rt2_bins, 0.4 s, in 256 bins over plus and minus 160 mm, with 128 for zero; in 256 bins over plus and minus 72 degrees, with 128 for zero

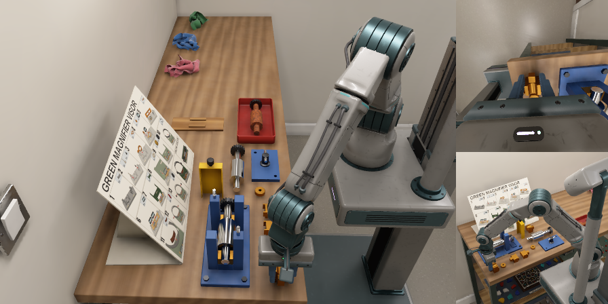R 344 433 911, 0 0 -100, 100 0 0, 31. Base. Camera 431 913 1684, 4 -76 -65, -100 -4 -2

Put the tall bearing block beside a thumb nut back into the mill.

0 128 125 116 128 128 128 184 128 128 128
